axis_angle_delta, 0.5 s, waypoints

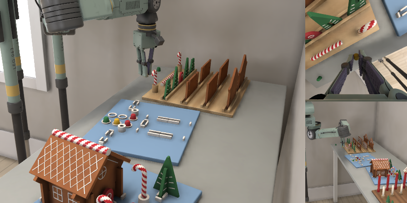R 534 79 71, 0 1 -100, -49 -87 -1, 14. Base. Camera 1005 -1017 474, -34 85 -40, 92 39 3

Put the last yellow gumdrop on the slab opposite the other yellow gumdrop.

position: 3.3 -19.1 1.3; rotation: -0.10 0.02 -0.99 3.4; gripper: 1.2
base: 0.0 0.0 0.0
